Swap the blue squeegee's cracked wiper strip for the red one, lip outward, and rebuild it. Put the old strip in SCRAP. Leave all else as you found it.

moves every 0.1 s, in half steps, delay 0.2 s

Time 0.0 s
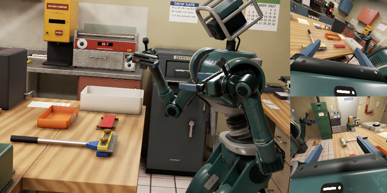C511 R499561773483507402402487516110e547621833 L542558653422507562560477577110e616621637

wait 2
R501498494500498500500
R501496488502496500500
R500496480504494501500
R502494472504492501500
R503492464506490501500e476482507
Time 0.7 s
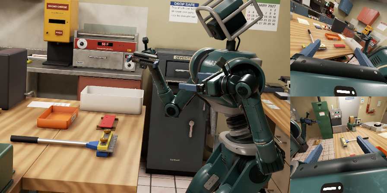C511 R499560771485508401402487514110e546620833 L542558653422507562560477577110e616621637

R505492458508488502500e471476510
R506494452508488502500e469472510
R507496446510488502500e465468509
R510500445512486501500e463464509
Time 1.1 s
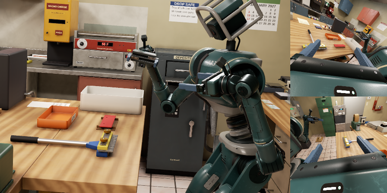C511 R500559763493512401401486505110e540616834 L542558653422507562560477577110e616621637

R512504445515486499500e463460509
R512510445516488499500e463454511
R511516447518490500500e467450513
R511524449520492500500e468448514
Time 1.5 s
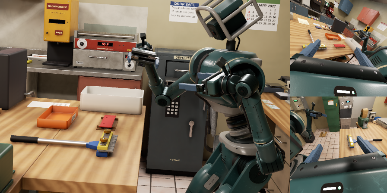C511 R502559750503522403401486493110e532608836 L542558653422507562560477577110e616621637

R508530455520494500500e472446515
R504536462523494499500e474444515
R500540469523498497500e478442516
R497546477523502497500e484442517
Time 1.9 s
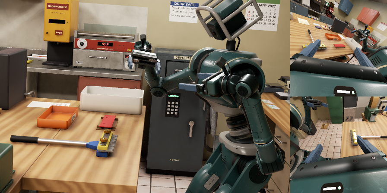C511 R505565739510538408402487485110e525597839 L542558653422507562560477577110e616621637

R493550486523504499500e490444518
R489550494521504498500e494446519
R484550501521506496500e496444520
R482550508521510496500e500450518
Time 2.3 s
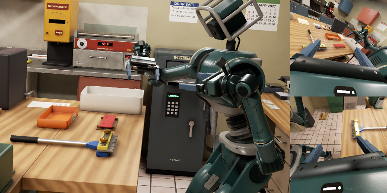C511 R504575735510553416402492484110e521584842 L542558653422507562560477577110e616621637

R480548516519512498500e506456520
R479546520517512497500e507462516
R477540522515512497500e506462511
R479536524513510497500e509466516
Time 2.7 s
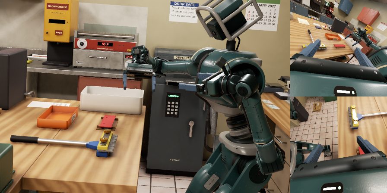C511 R500587737505565424401496490110e521573846 L542558653422507562560477577110e616621637

R480534526513510499500e511470517
R482528525511510498500e510476512
R485522521508508500500e510480512
R488518518506508499500e508486510
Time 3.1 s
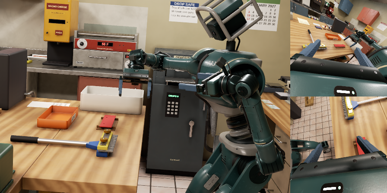C511 R495595742501572431400499498110e523566849 L542558653422507562560477577110e616621636

R491512512504506499500e505490505
R494508509502504498500e502492500
hold
R500502502
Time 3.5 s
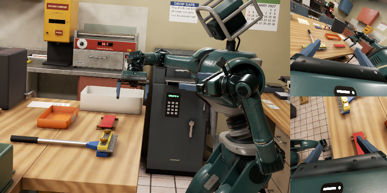C511 R493598746498575434400500503110e525562851 L542558653422507562560477577110e616621637

hold
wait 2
B507503500
B520510500
B534517499
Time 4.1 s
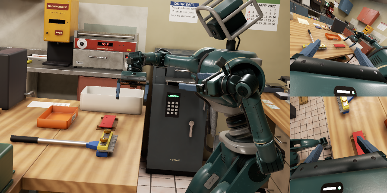C511 R493598746498575434400500503110e525562852 L542558653422507562560477577110e616621637

B544521499
B548522499
B546521499
B537518499
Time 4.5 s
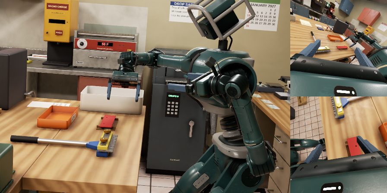C511 R481598738498575434400500504110e513562843 L530559645422507562560477577110e604621629

B524512500
B510505500
hold
hold
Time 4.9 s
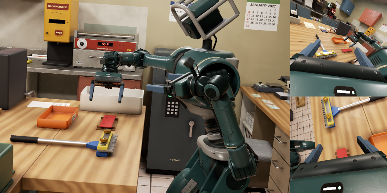C511 R465599728498575434400500504110e498562833 L514559634422507563560477577110e589621618

hold
hold
hold
hold
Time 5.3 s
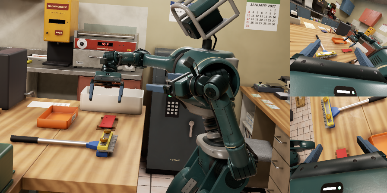C511 R465598728498575434400500504110e498562833 L515558635422507563560477577110e588621618

L488502499495500503460
L473506501491500506460
L451512502481502510460
L430516504472504515460
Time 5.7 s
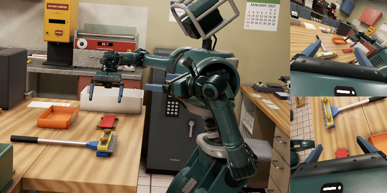C511 R465598728498575434400500504110e498562833 L513559635422507563560480577102e588621618

L415520505463504519460
L405524506454504523464
L402530508446508523500
L404534508440512524500
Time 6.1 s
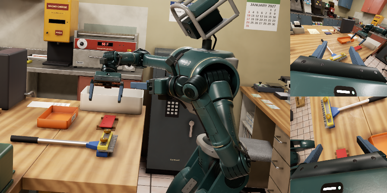C511 R465598728498575434400500504110e498562833 L496563636423512563564506577066e581619613

L406540511429516526500
L409548514417522525500
L423552516412530522500
L436554515408536519500
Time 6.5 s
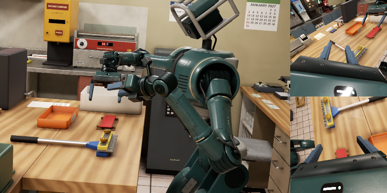C511 R465598728498575434400500504110e498562833 L476571639426529561566552555044e570611603

L452554514409544516500e435434468
L466554515412550512500e425452488
L480552516415558507500e422466500
L490554516418564501500e420472510
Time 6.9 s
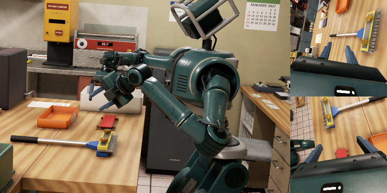C511 R465599728498575434400500504110e498562833 L463583642438559552563577488044e557595593

L503552515424568494500e423476516
L513550517429572489500e426480523
L521548517434578482500e430470520
L525546516442580475500e443444508
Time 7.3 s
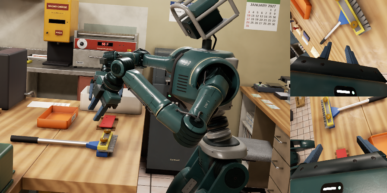C511 R465598728498575434400500504110e498562833 L462594645460586533539548421044e540589595

L530542512452576474500e454434505
L530534511463566474500e459440510
L523526507474548478500e467454511
L513516505485528485500e483468505
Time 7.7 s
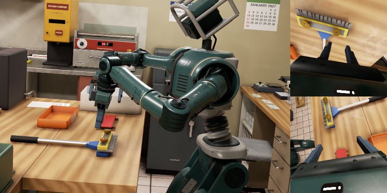C511 R465598728498575434400500504110e498562833 L467604648489599509489508401044e527578598

L508508502493514492500
hold
hold
hold
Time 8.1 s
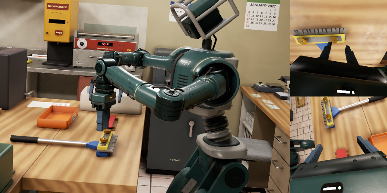C511 R465598728498575434400500504110e498562833 L470607649500600499470499404044e523571600

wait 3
L501508504500498498493
L504516511e500494498
L505528517e500494498
L506534520e500504500
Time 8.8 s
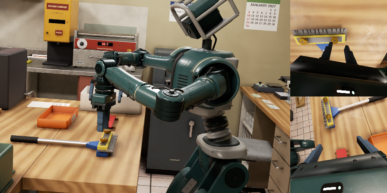C511 R465598728498575434400500504110e498562833 L470608650501600500471500404037e522572600

L505538515500498500500e500512502
L502534509
L501528504
L500520502
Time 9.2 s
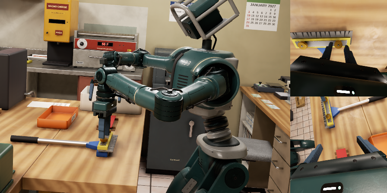C511 R465599728498575434400500504110e498562833 L471616653501600500472500404037e522572600

L500510500
hold
hold
L500500500500500500482
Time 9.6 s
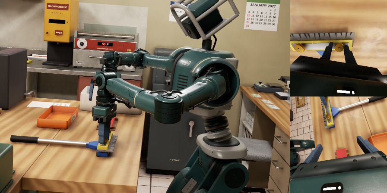C511 R465598728498575434400500504110e498562833 L471619654500600500472500404037e522574600

hold
hold
hold
hold
hold
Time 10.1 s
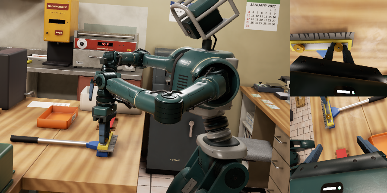C511 R465598728498575434400500504110e498562833 L471619654500600500472500404027e522574600

L500500500500462500490
L500500500500430500500
L500500500500446500500
hold
hold
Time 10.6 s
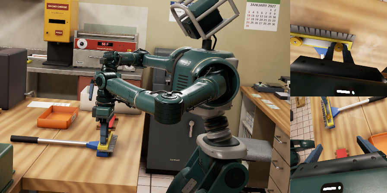C511 R465598728498575434400500504110e498562833 L471619654500600500498500400026e523574600

hold
hold
L500500500500454500500
L500500500500410500500
L500500500500394500500
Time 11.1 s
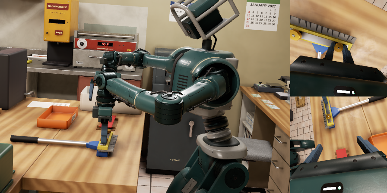C511 R465598728498575434400500504110e498562833 L471619654500600500507500400026e523574600

L500500500500392500500
L500500500500394500500
L500500500498392500500
L500500500498392500500
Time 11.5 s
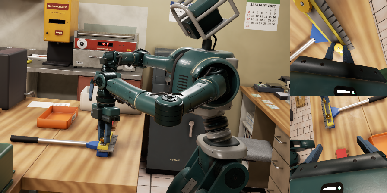C511 R465598728498575434400500504110e498562833 L471619654500600501572500431026e523576600

L500500500500394498500
L500500500500394498500
L500500500498392498500
L500500500498392498500
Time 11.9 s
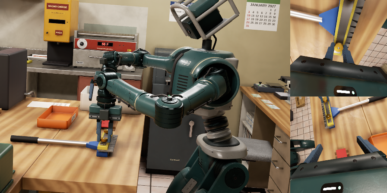C511 R465598728498575434400500504110e498562833 L471619653500600501600500505026e523577601

L500500500500392500500
L500500500500394500500e500500500
L500500500500394500500
L500500500500394500500
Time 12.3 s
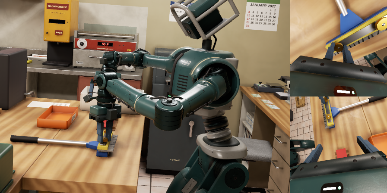C511 R465598728498575434400500504110e498562833 L472619654500600500564500576026e523579601

L500500500500394498500
L500502500498390498500
L500502500498390500500e498490500
L500502500498394500500
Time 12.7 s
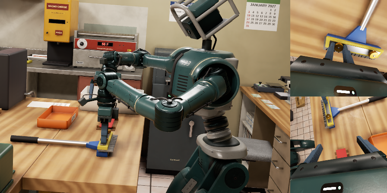C511 R465598728498575434400500504110e498562833 L472619654500600501490499599026e523580601

L500502500498394500500
L500502500498392498500
L500502500498390498500e498502502
L500502500498392498500
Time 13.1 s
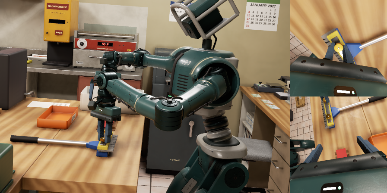C511 R465598728498575434400500504110e498562833 L471619654500600501421500561026e523579601

L500502500500400498500
L500502500500440498500
L500502500500478498500
hold
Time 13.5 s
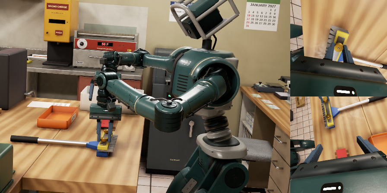C511 R465598728498575434400500504110e498562833 L471619654500600501401500486026e523580602

hold
L500502500500500498511
hold
hold
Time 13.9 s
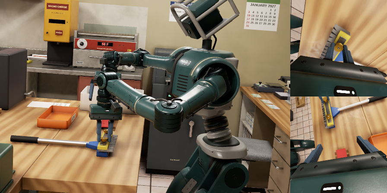C511 R465598728498575434400500504110e498562833 L471619654500600500403500476026e523581602

hold
L500498500500508500500
L500498500500548500500
L500500500500592500500
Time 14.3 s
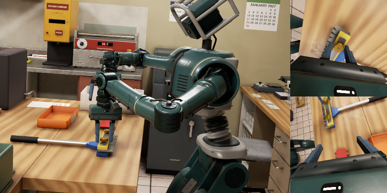C511 R465598728498575434400500504110e498562833 L471619654501600501403501476037e523581602

L500500500500610502500
L500500500502616502500
L500500500502616500500
L500500500500616500500
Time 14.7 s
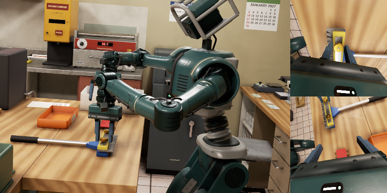C511 R465598728498575434400500504110e498562833 L471619654500600500405500532037e523580601

L500500500500614500500
L500500500500616500500
L500500500502616500500
L500500500502614500500
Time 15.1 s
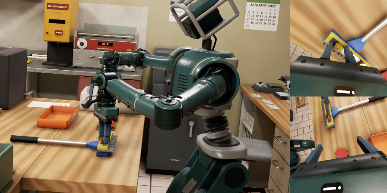C511 R465598728498575434400500504110e498562833 L471619654501600500464500593037e523578601

L500500498500616500500
L500500498500616500500
L500500500502614500500
L500500500502616500500
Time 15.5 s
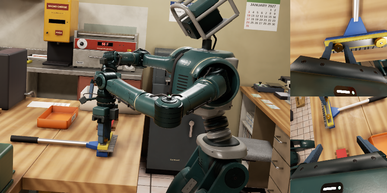C511 R465598728498575434400500504110e498562833 L471619654501600500549500587037e523577601

L500500500502616500500
L500500500502616500500
L500500500500614502500
L500500500500614502500
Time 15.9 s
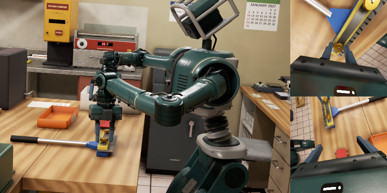C511 R465598728498575434400500504110e498562833 L471619654501600500598499519037e523575600

L500500500500614500500e498490500
L500500500500616500500
L500500500502614500500
L500500500500614500500
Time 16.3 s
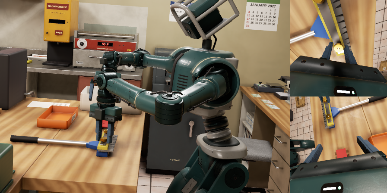C511 R465598728498575434400500504110e498562833 L472619654500600500577500437037e523574600

L500500500500616500500
L500500502500608500482
L500500500500566500500
L500500500500524500500
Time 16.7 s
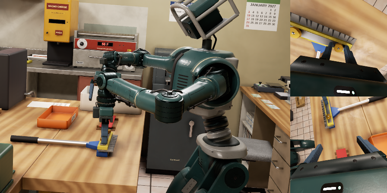C511 R465598728498575434400500504110e498562833 L472619654500600500501500400037e523573600

hold
L500500500500492500500
L500500500500450500500
L500500500500408500490
